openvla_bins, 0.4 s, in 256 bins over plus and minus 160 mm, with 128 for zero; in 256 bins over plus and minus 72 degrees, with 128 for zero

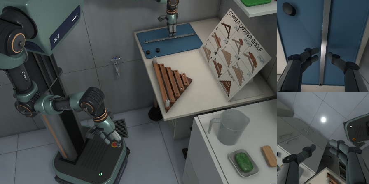R -98 198 1071, 26 73 64, -74 -28 61, 36, tips 0 -27 145, 12 26 147, -12 26 147. L 202 -371 1698, 5 67 74, -22 -72 66, 21, tips 0 20 146, 12 -18 147, -12 -19 147. Base. Camera 1098, -5 -65 -75

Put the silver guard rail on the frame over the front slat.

128 128 128 128 128 128 73 128 128 128 128 128 128 128 128 128 128 131 132 128 128 129 43 128 128 128 128 128 128 128 128 128 128 128 128
